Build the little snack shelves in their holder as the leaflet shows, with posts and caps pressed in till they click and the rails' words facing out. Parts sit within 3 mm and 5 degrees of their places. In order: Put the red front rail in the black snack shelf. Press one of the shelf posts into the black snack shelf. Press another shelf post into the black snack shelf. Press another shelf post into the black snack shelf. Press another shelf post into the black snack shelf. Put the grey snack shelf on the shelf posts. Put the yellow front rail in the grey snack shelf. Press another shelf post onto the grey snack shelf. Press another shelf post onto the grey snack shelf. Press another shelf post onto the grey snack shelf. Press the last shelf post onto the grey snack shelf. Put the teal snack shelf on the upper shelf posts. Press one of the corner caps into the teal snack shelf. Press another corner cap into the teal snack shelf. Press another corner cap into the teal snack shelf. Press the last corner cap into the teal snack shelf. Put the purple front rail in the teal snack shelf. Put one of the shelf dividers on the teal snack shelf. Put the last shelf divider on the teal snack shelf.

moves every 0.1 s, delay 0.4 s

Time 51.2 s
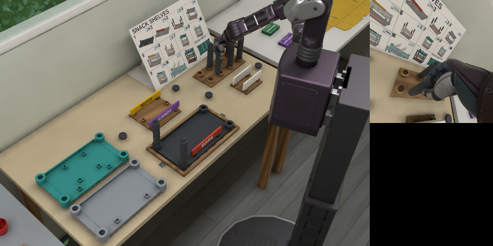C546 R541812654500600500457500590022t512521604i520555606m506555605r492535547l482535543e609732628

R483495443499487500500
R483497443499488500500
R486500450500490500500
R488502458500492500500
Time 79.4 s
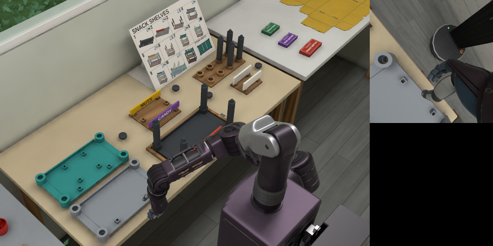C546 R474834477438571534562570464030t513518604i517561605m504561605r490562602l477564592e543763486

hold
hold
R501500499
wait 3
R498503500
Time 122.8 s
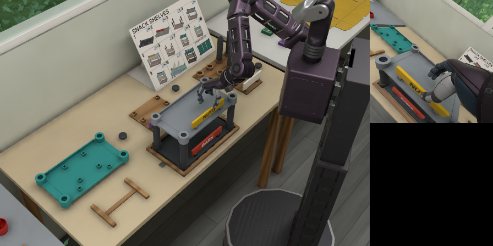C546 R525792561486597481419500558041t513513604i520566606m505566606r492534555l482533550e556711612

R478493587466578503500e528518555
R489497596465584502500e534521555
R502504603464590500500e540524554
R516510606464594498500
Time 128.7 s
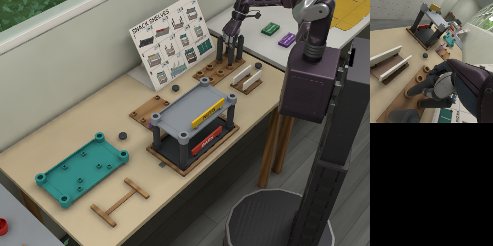C546 R560816682500600500439500421021t513522604i521556606m506556606r492534549l482534544e625752668

R499499499
hold
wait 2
R498493496
R495487493
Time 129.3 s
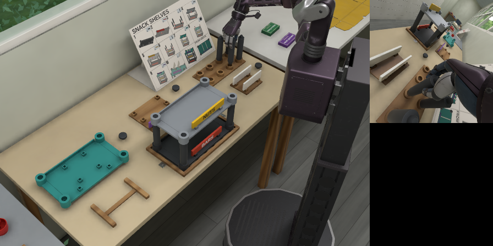C546 R560816682500600500439500421021t513522605i521555606m506556606r491535547l482535543e625752668

R488480484
R481477474499500500500
R473476464
R468477458
R467480456500499500500e482488500
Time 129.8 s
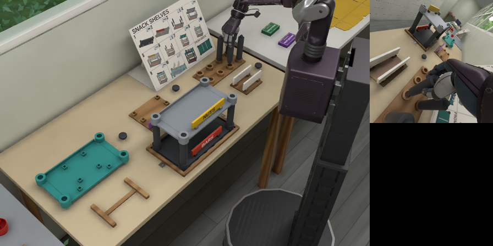C546 R557812680500600500439500421021t513522605i521555606m506556606r491535547l482535543e625751668

R467480454e481485499
R468482453
R469483453
R469484453499500501500
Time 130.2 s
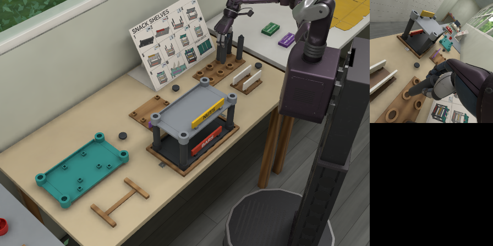C546 R546803665500600500439500421021t513522605i521555606m506556606r491535547l482535543e620748668

R468483452
R469484452i498491497r500501500
R469484451
R470485451500499501500e465481487
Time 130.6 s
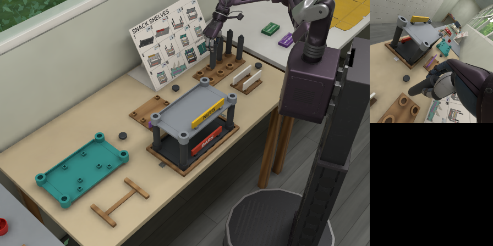C546 R533797647500600500439500421021t513522605i521555606m506556606r491535547l482535543e610742667

R470484451
R470485450
R471485451499500500500
R471485451
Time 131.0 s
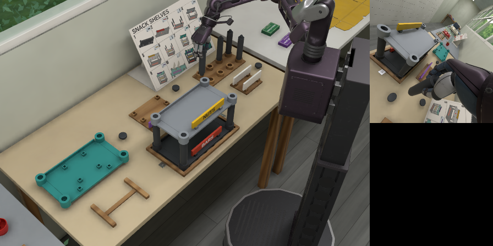C546 R521791628500600500440500420021t513521605i520555605m506555606r491536547l482535542e596736663

R471485450
R472486450
R472485449500499501500
R472485449
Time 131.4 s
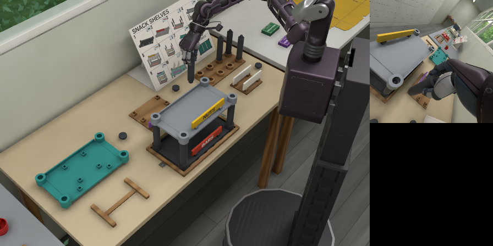C546 R509785609500600499440499420021t513521605i520555605m506555606r491536547l482535542e581729655

R473486449
R473486449
R473487449
R474488449
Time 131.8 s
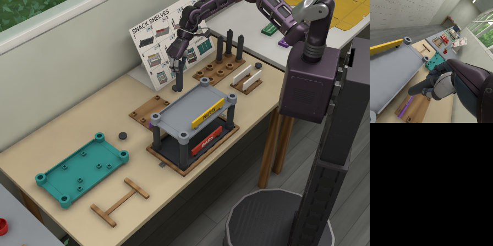C546 R498779590500600499441499419021t513521605i520555605m506555606r491536547l482535542e567724641

R475489450
R479492457
R483495464
R489498477499500501500
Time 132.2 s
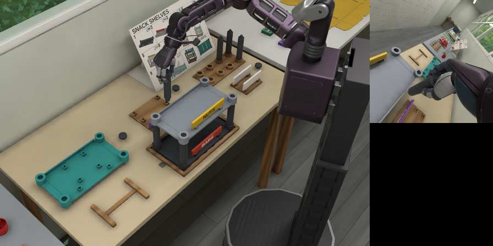C546 R487774570500600499441499419021t513521605i520555605m506555606r491536547l482535542e555723625

R494501486
R498503494
hold
R501502500
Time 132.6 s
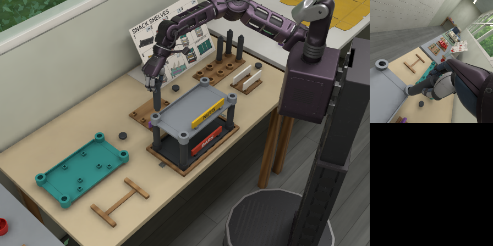C546 R479772556500600499441499419021t513521605i520555605m506555606r491536547l482535542e549725610

hold
hold
hold
hold
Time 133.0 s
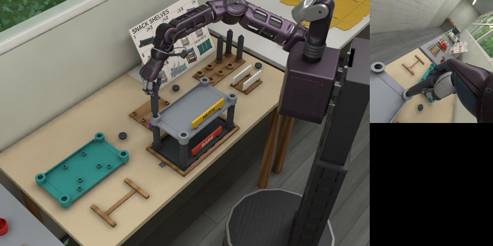C546 R479773554499600498441498419021t513521605i520555605m506555606r491536547l482535542e548726609

hold
hold
R502499499
R503499499
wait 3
R500503498501500500500
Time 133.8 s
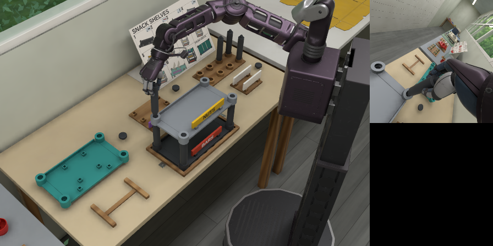C546 R479774555499600498441498419021t513521605i520555605m506555606r491536547l482535542e548726610

R500506498502500500500
R500509498502500500500
R501508499502500500500
R501507499
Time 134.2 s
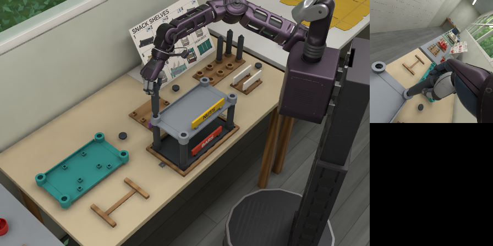C546 R479774555499600498441498419021t513521605i520555605m506555606r491536547l482535542e548726610

R501505499
R501504499
hold
R501500499
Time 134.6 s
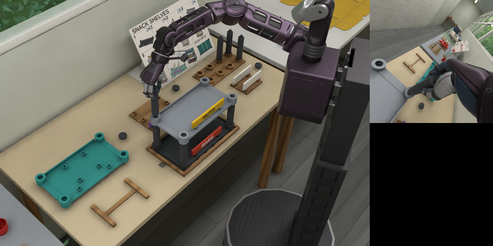C546 R479777555499600501441500419021t513521605i520555605m506555606r491536547l482535542e547727609

hold
hold
R501502499t503524492i498488496m499489495l500500501
R501506499t504530488i497485494m499486493
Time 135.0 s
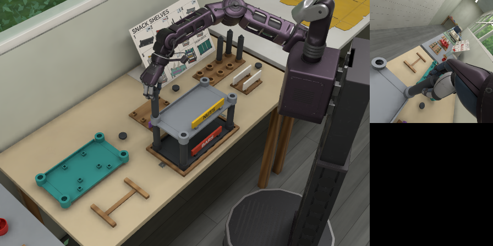C546 R479778554499600501441500419021t513521605i520555605m506555606r491536547l482535542e547727609

R501509499
R501510499t503531487i498484494m500486494
R501509499
R501511499
R501511499
R500510499
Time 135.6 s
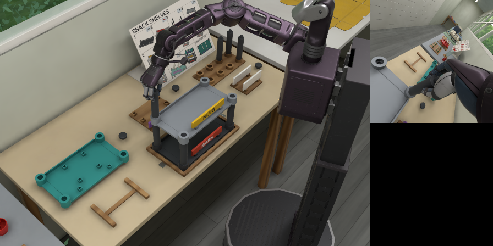C546 R479781554499600501441500419020t514522605i519555605m505555605r491536547l481535543e547728609

R501503499
R501497499
R501495499
R501494499
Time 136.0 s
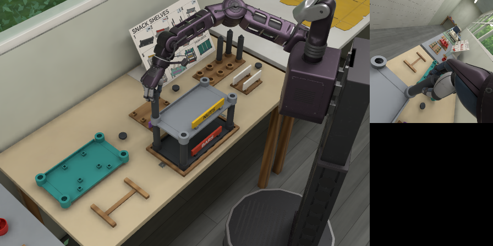C546 R479781554498600500440499420020t514523604i520555605m506555605r491536547l481535543e547729609

hold
hold
hold
hold
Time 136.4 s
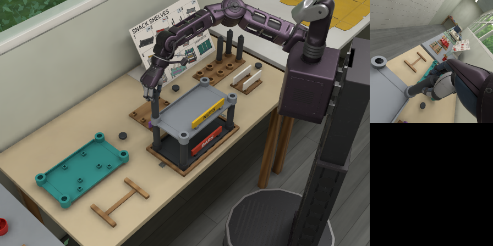C546 R479781554500600501441501419020t514522605i520555605m506555605r491536547l481535543e547728609

R501500499
R501502499t501523492i498488497m499489496
R501502499t500508498i499496499m500496499
R501501499t500499500i500501500m500501500
Rt500497500i500503500m500503500
